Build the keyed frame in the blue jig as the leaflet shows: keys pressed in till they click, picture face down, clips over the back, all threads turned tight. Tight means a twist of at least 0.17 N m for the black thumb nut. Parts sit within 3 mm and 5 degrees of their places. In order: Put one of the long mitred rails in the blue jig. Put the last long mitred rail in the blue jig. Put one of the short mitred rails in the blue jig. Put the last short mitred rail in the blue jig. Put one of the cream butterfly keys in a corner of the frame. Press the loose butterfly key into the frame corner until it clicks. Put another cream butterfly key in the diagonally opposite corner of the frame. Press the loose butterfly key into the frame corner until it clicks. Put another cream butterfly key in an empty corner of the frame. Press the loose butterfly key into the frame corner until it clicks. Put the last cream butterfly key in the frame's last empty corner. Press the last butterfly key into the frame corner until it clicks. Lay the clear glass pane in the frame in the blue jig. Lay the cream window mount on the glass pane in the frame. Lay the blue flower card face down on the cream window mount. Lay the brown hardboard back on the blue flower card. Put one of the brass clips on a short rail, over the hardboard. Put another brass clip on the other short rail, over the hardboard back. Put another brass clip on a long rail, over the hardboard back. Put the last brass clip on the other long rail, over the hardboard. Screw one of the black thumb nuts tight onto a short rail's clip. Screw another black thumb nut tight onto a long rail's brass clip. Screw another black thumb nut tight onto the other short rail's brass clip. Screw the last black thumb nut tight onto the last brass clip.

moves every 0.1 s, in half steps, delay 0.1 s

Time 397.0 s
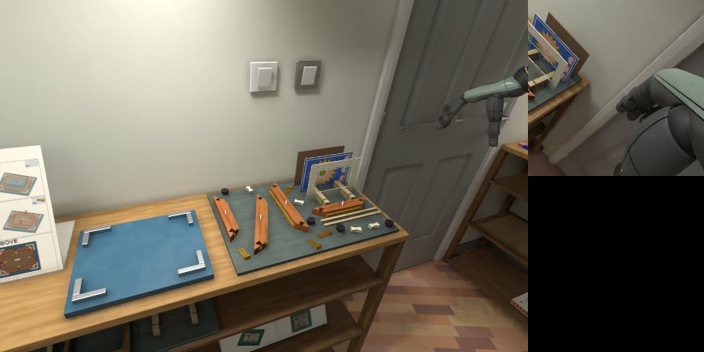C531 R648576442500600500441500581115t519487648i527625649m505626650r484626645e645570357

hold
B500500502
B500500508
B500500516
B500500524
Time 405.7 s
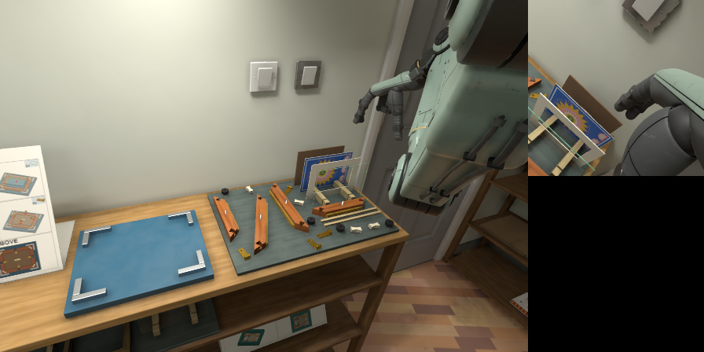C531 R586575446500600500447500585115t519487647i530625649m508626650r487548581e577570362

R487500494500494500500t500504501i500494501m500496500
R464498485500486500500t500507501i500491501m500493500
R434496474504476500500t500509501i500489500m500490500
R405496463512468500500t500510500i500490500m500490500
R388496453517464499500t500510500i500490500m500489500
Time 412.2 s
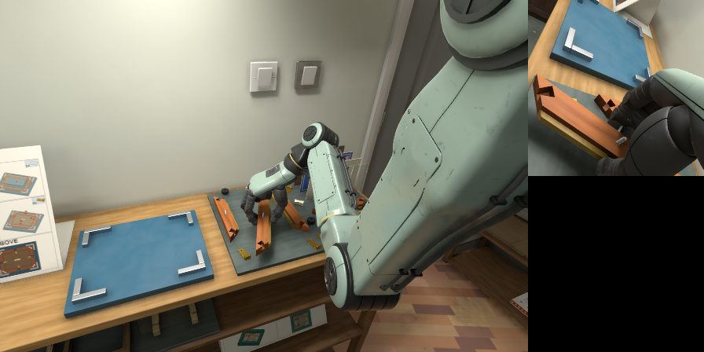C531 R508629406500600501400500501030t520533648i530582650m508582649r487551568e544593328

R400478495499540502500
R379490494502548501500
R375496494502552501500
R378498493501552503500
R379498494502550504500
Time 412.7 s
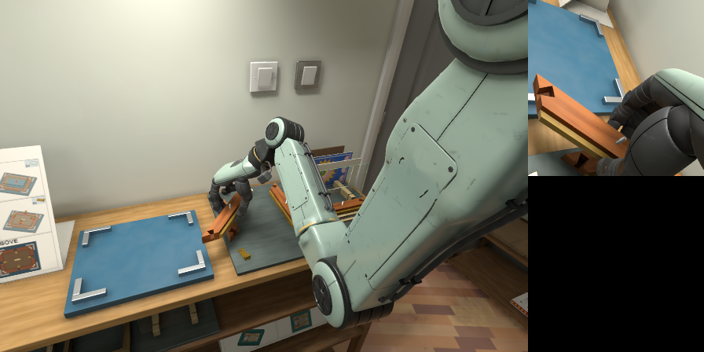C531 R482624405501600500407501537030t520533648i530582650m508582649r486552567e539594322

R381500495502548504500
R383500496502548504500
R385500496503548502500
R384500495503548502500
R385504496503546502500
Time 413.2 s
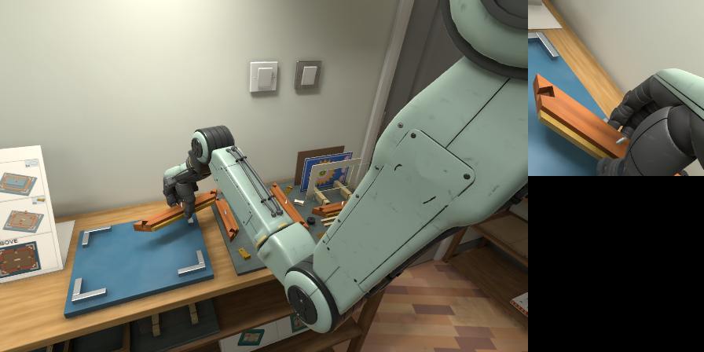C531 R450624404500600500433500574030t520533648i530582650m508582649r486552567e527593322

R394518496503540502500
R411534497502532501500
R439542496502520501500
R466536498502510501500
R488520500
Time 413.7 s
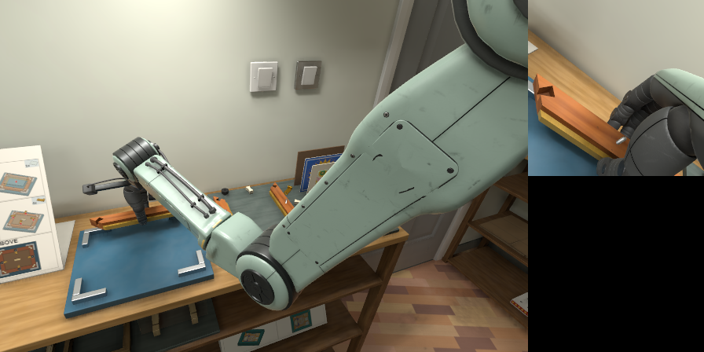C531 R425630403499600502461498592030t520533648i530582650m508582649r486552567e510587326

R499504502
hold
hold
hold
Rt502528491
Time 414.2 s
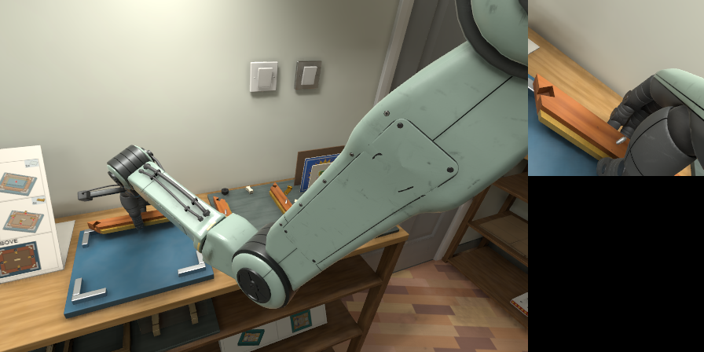C531 R423633403499600502463498593030t520533648i530582650m508582649r486552567e509586326

hold
R502500501
hold
hold
R500508500
R500518500
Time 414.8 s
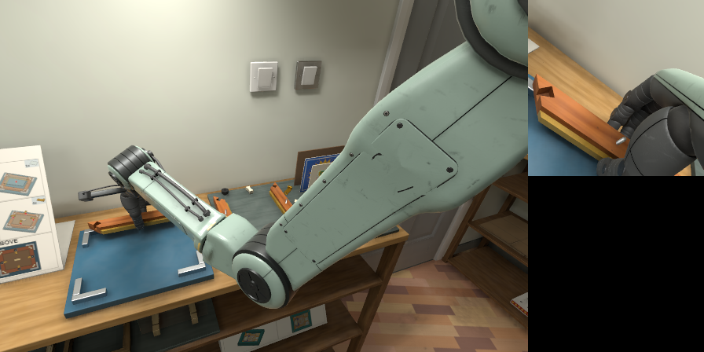C531 R423633403499600502463498593030t520533648i530582650m508582649r486552567e509586326

R500520500499500502500
R500516500
R501518503
R501516503
hold
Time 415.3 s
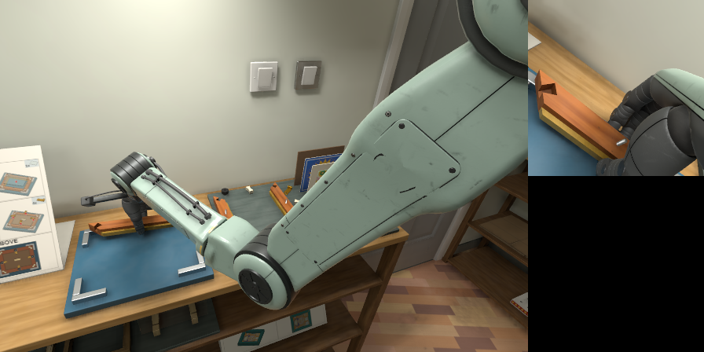C531 R423637403498600502463497593030t520532649i530581649m508580649r486552567e510586326

hold
R502504501
R502492501
R503484499
R503478495
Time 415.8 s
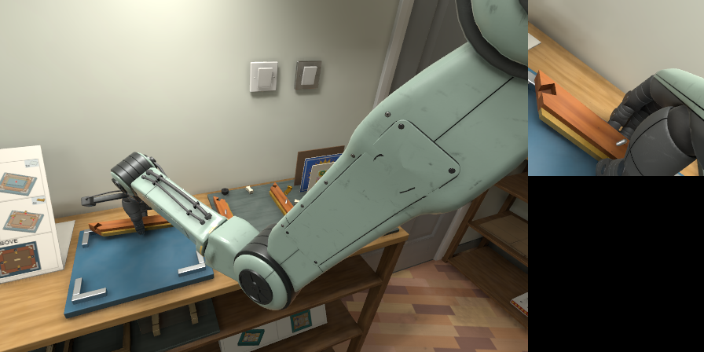C531 R423637403498600502463498593030t520532649i530581649m508581649r486552567e510587326

R501484494
hold
R500498500
hold
R499500502
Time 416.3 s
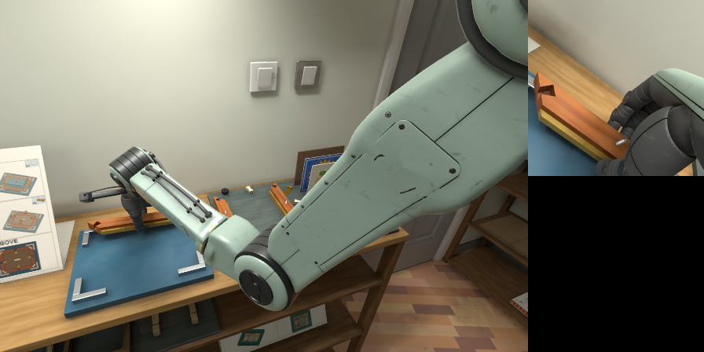C531 R424634402498600502463498593030t520532649i530581650m508581649r486552567e510587326

R497506501499498495500
R497512501496498491500
R497516501497498493500
R499518502
R499514502
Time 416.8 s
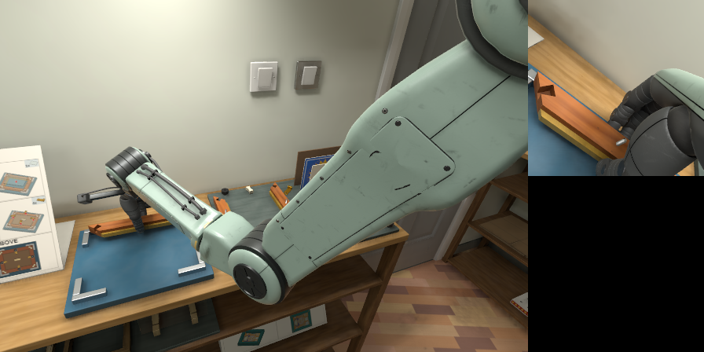C531 R423637402503600500461502592030t520532649i530581650m508581649r486552567e508585327

R502510501t501530490i499485496m500487495
R500506500
R500502500
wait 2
Rt500516496i499493498m500494498
Rt500501500i500501500m500499500
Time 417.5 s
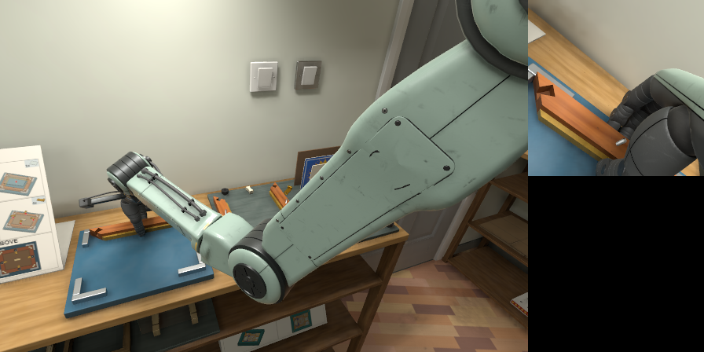C531 R423638403503600500462501592030t520532649i530581650m508581649r486552567e508585327

Rt500499500m500501500
Ri500501500
Rt500500499i500501500m500501500
Ri500502500m500501500
Rt500496500i500506501m500505500r500500501
Rt500493500i500510501m500506500r500498505
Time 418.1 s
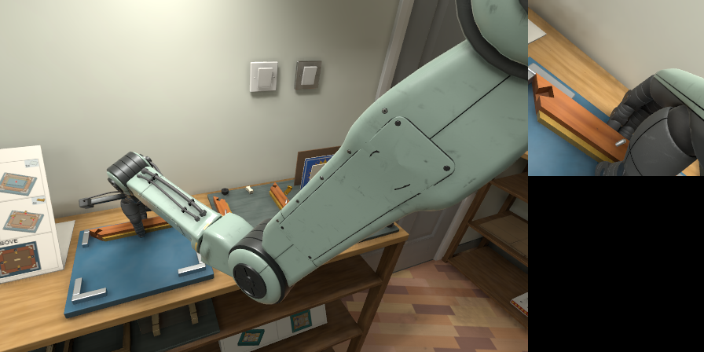C531 R423639403503600500461501592035t520528648i530582649m508583650r486552567e508585327

Ri500511500r500499506
Rt500498500i501509500r500499506
R500490500r500499506
R502468501r501498505
R519452507500492500500i500498500r501498504
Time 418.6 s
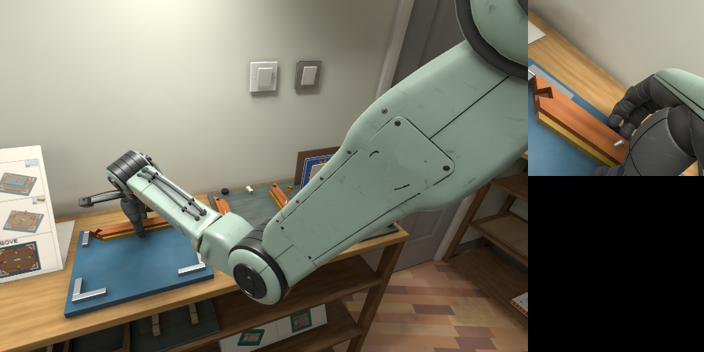C531 R423637403503600500461501592049t520523648i531594650m508589650r486550576e508585327

R554450519498476499500i500495500
R587464527498464499500i500495500
R602482532498458499500
R607494535498456499500
R607496535498456499500
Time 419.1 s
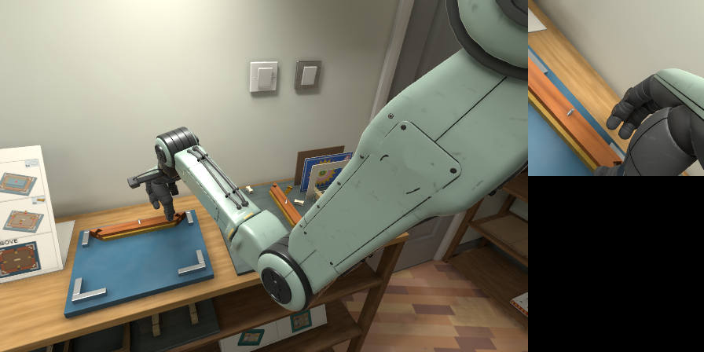C531 R446627410503600500434502575047t520523648i531589650m508589650r487548579e522590328

R606498534497456498500
R609496536497454498500
R612496536497454498500
R615496538497452498500
R619498540498450496500
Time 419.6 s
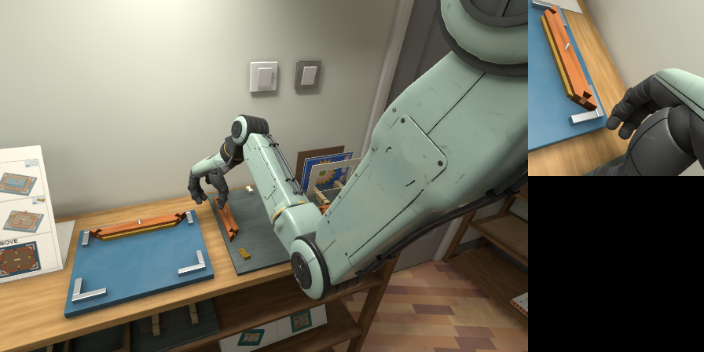C531 R473626418504600500410503544047t520523648i531589650m508589650r487548579e531590332

R622496542498448496500
R623496540498448496500
R625496541498448496500
R623496540498448496500
R620496538498450496500
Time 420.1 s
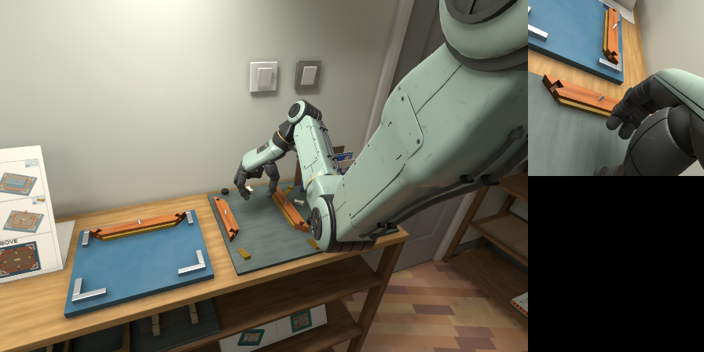C531 R510625430504600502401505491047t520523648i531589650m508589650r487548579e543582353

R614500537499454495500
R590506529499466495500
R561514519499478495500
R530514509498488496500
R510506504499496497500
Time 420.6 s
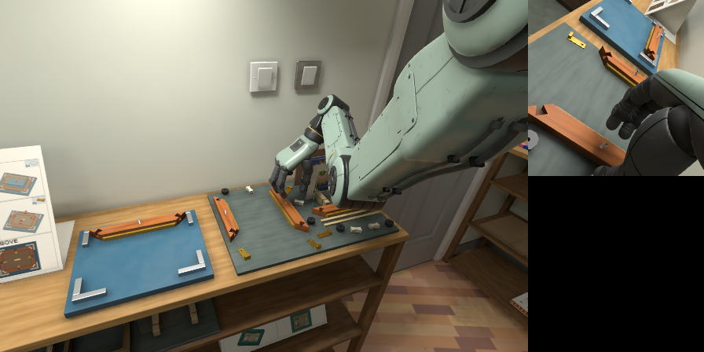C531 R531627437505600503407506463047t520523648i531589650m508589650r487548579e550572366

hold
hold
R484512488
R472528476
R474540477
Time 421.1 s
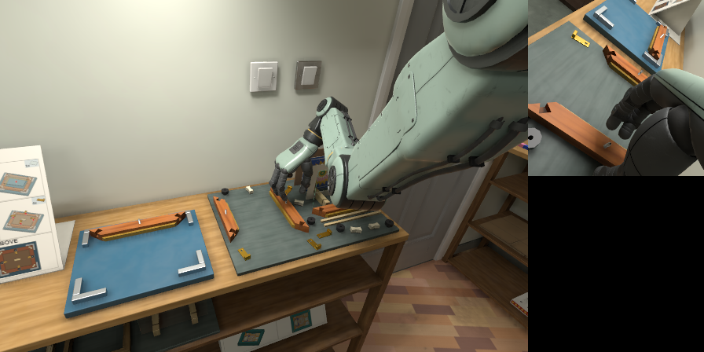C531 R529629436506600503407507463047t520523648i531589650m508589650r487548579e549573365

R483544485
R494542494
R503534499
R502518501
hold
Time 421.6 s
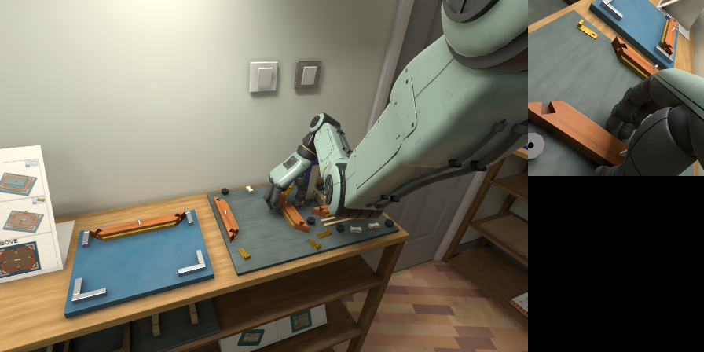C531 R526640433506600503407507463047t520523648i531589650m508589650r487548579e548576362

hold
hold
hold
R502500501
hold
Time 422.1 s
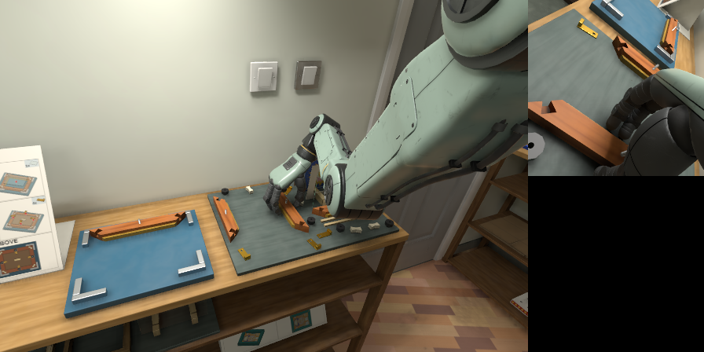C531 R526640433506600503407507463047t520523648i531589650m508589650r487548579e547576362

R503500499
hold
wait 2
Rt500503500i500497500m500497500
Rt500504500i500495500m500495500
hold
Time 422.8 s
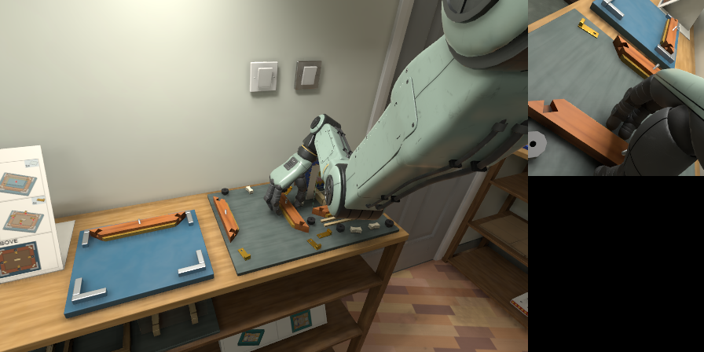C531 R526640433506600503407507463043t520525648i531587650m508587650r487548579e548576362

Rt499504500i500496500m500495500
Ri500496500m500495500
Rt500504500i500496500m500495500
Rt500499500i500496500m499500500
Rt500501500i499500500m500499500
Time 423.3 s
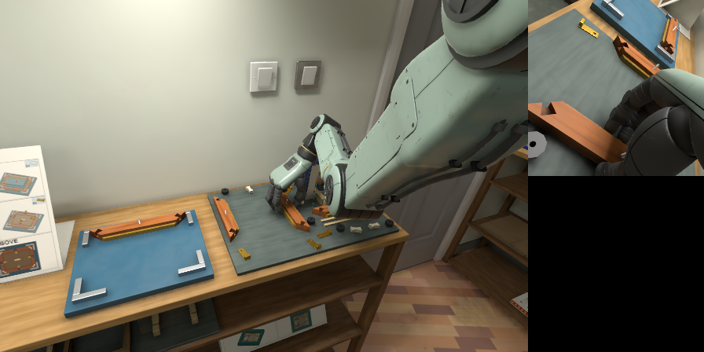C531 R526640433506600503407507463034t519528649i531582650m509581650r487548579e548576362

Rt501512498i499496499m500494498r500500499
Rt502525494i498490497m500488496r500500497
Rt503532490i498485496m499485494r500500496
Rm499485494r500500496
R500490500t503531490i499484496m499483494r500500497
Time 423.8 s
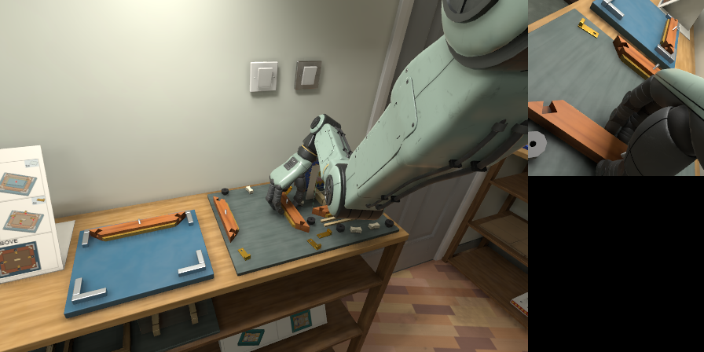C531 R526640433506600503407507463030t520531648i530580650m508580650r487548576e548576362

R500472500r500500497
R500462500r500500497
R498460499r500501497
R498468499r500501497
hold
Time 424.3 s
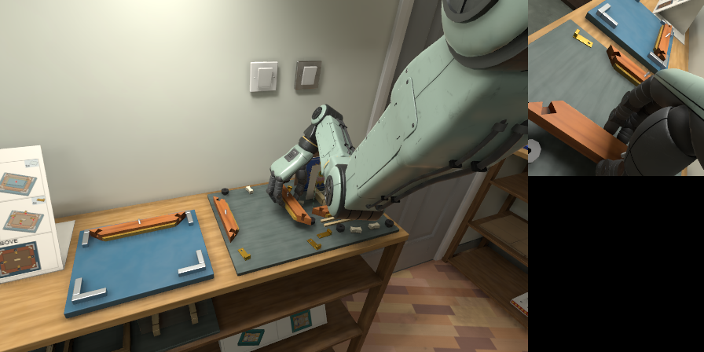C531 R526632433506600503407507463030t520531649i531580650m509580650r487549571e548576361

Rr499501498
hold
hold
Rr500502499
hold
R498498499
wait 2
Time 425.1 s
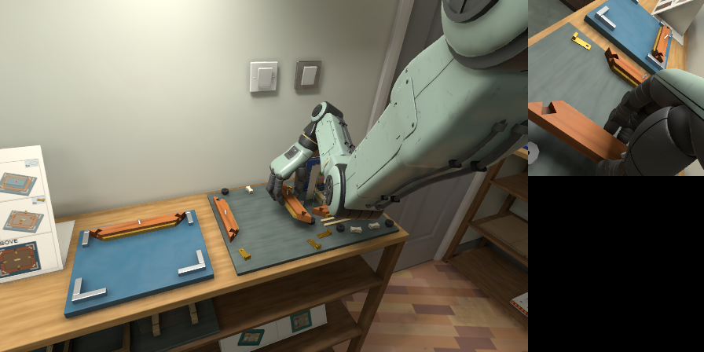C531 R526631433506600503407507463030t520531649i531580650m509580650r486552568e548576362

hold
R484498488500508500500
R464498471500518500500
R439498454500530500500
R420498439500540500500
R409498430502546501500
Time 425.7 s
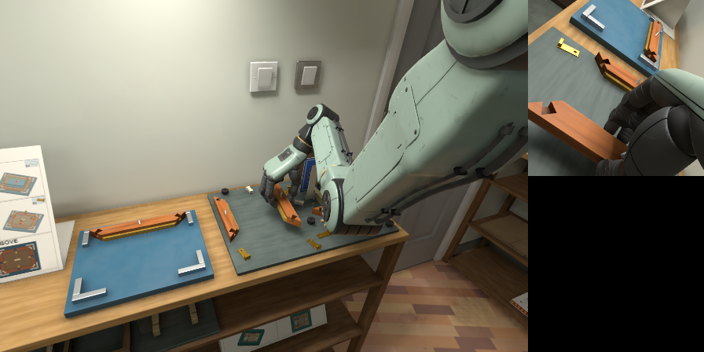C531 R519631427507600502403507476030t520531649i531580650m509580650r486552568e545582353

R404496427501548503500
R402496426501548503500
R402498426501548503500
R402498426501550503500
R404496427501550503500
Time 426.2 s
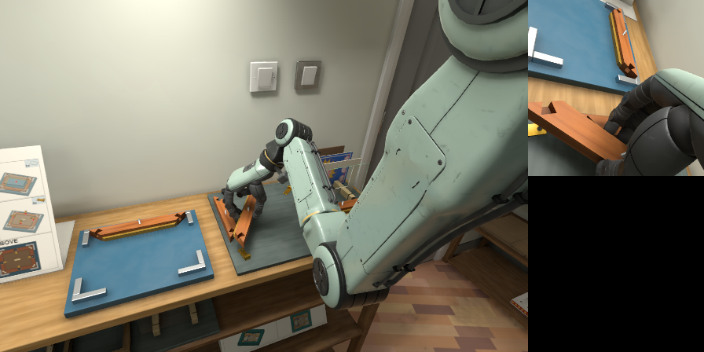C531 R492630407507600500402507521030t520531649i531580650m509580650r486552568e540593326

R411496431501546503500
R418498435501542503500
R420498439501540503500
R421498442501540503500
R422498440499538502500
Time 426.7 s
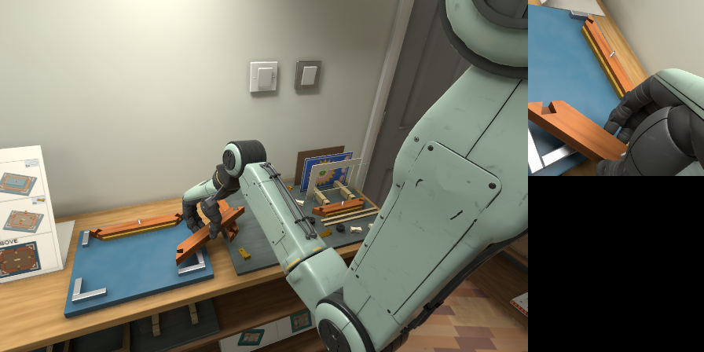C531 R468629389505600498420505560030t520531649i531580650m509580650r486552568e540596309

R422496440500538500500
R422496440502538501500
R419498441501540503500
R420506439499540502500
R431512448499532502500
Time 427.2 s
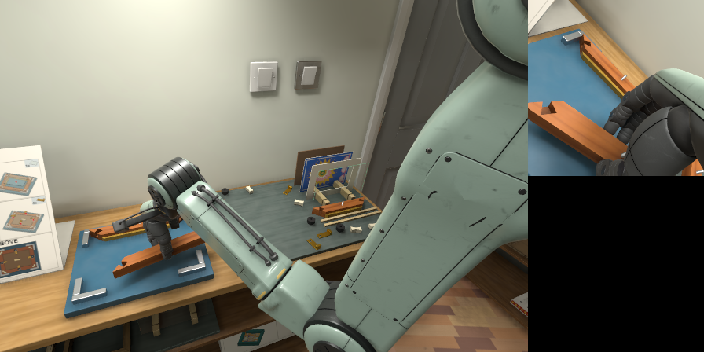C531 R446629372504600497448505585030t520531649i531580650m509580650r486552568e534596308

R454520465499520502500
R476516481
R493506493499502502500
hold
hold
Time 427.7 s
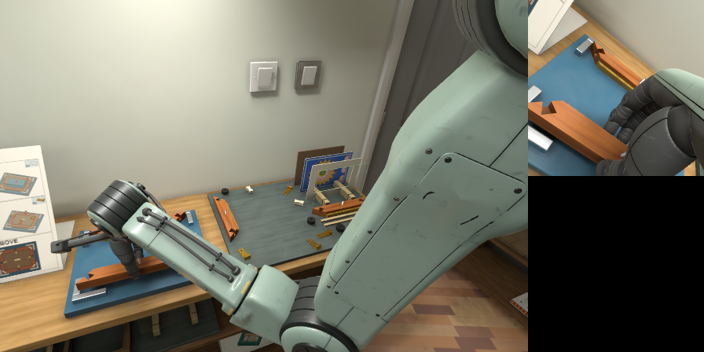C531 R435632364502600496463504593030t520531649i531580650m509580650r486552568e526595308

R500500500
R499510502
R499518502501500498500
R500520500
R500516500
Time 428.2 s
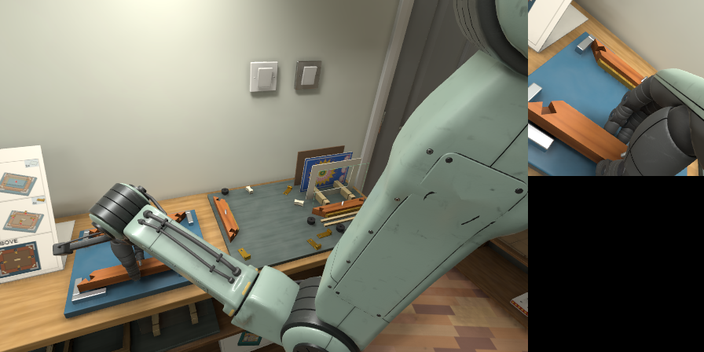C531 R435635364503600496463504593030t520531649i531580650m509580650r486552568e527595308

R501516498
R501512498
hold
R500502500
R500502500
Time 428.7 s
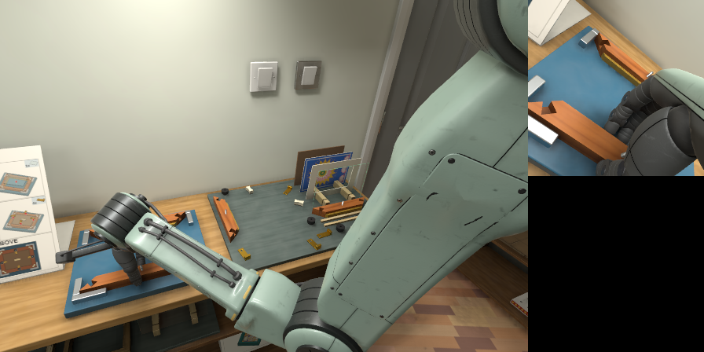C531 R435638364503600497463504593030t520531649i531580650m509580650r486552568e527595307

hold
R500502500500502500500t502523494i498489497m499487495
Rt501508498i499496499m500496498
Rt500499500i500501500m500501500
hold
Ri500501500
Rt501500500i500501500m500501500
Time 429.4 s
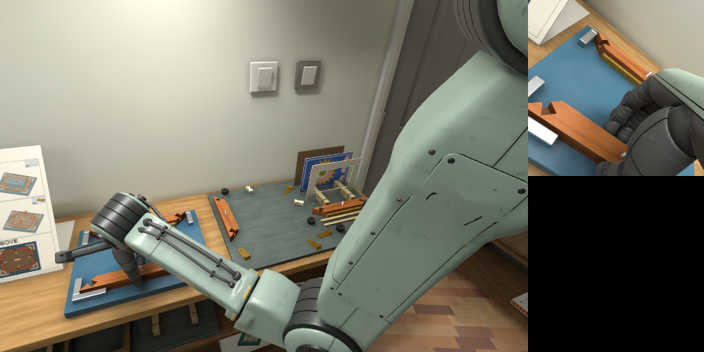C531 R435638364503600496464504593034t519528649i531582650m509581650r486552568e527595308

Rt500498500i500503500m500503500
Rt500494500i500506500m500508500r500499503
Rt500493500i500507500r500499506
Rt500497500i500506500m500504500r500499506
Ri500504500r500499506
Rt500501500r500498505
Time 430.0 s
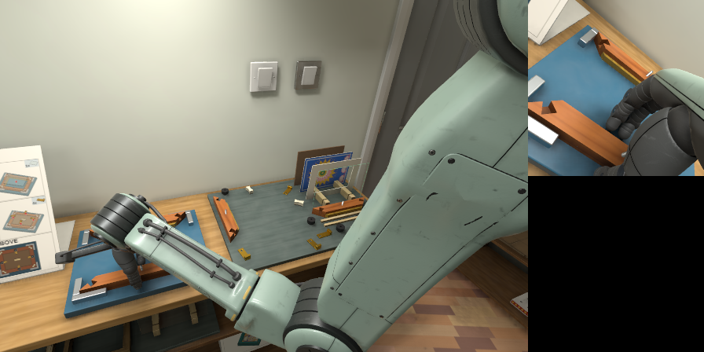C531 R435638364503600496464504593048t519522649i531589650m509589650r486551573e527595307

R500496500r500498505
R500480500i499500500
R502460504500496500500i500499500
R516450519500484500500i500498500
R533454539500470500500
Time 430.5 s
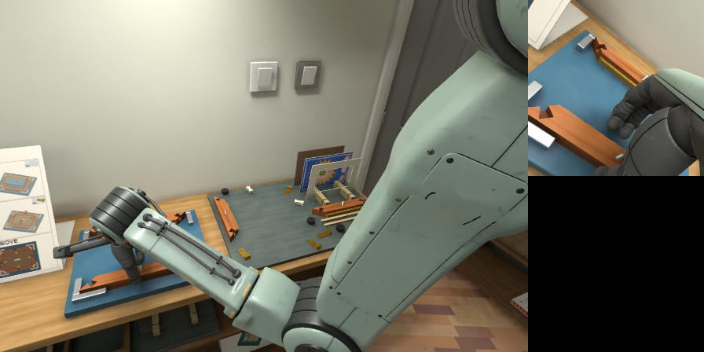C531 R435634364503600497462504593048t519523649i531590650m509589650r486548579e527595308

R547472554500460500500
R551490562502454501500
R553498563502452501500
R551498562502452501500
R551498562500454500500
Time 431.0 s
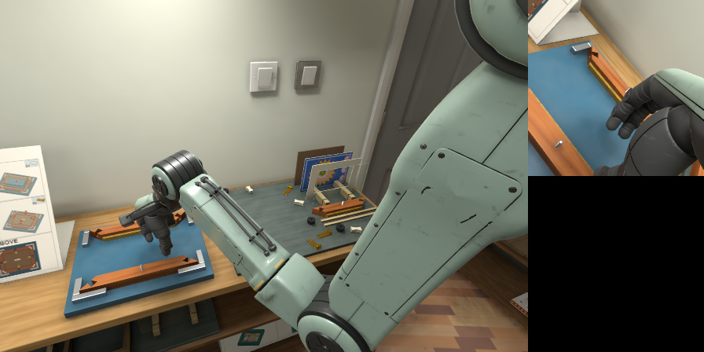C531 R447627378503600498431503572047t519523649i531589650m509589650r486548579e534596310

R551498562500454500500
R552498565502452501500
R555498567502448501500
R557496568500448500500
R556496569500448500500
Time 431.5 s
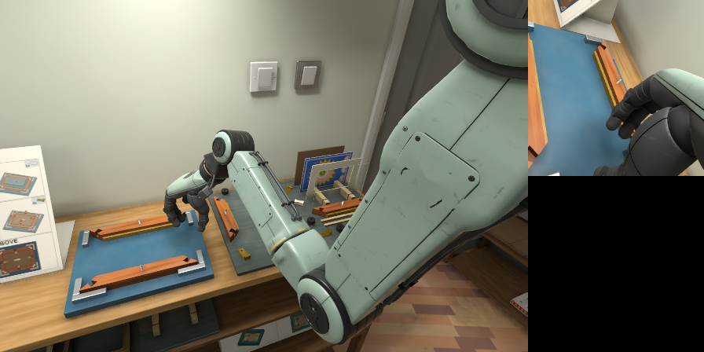C531 R461626396502600500406502534047t519523649i531589650m509589650r486548579e534594320

R556498569500448500500
R557498568499448502500
R557498568499448502500
R554500568500450500500
R548506560501460498500
